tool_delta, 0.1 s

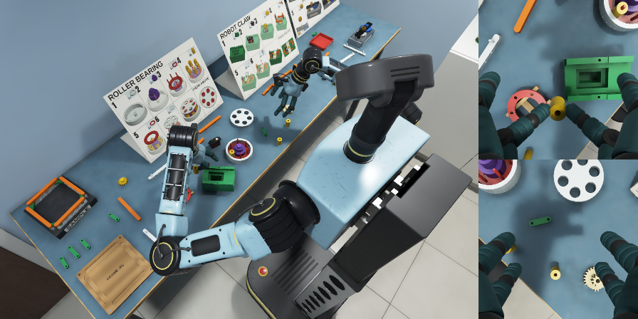R 155 900 843, -41 91 -3, -8 0 100, 84, tips 19 -50 131, 19 50 131, -19 49 131, -19 -49 131. L -144 893 569, 3 97 26, 99 0 -11, 112, tips 19 66 131, 19 -66 131, -19 -15 130, -19 15 130. Base. Camera 1030, 0 84 54, 100 0 0

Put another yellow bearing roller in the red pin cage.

R499501500500500500501t500500500i500500500m500501500r500500500 L501500500i500500500m500513495r500487495 B480458540
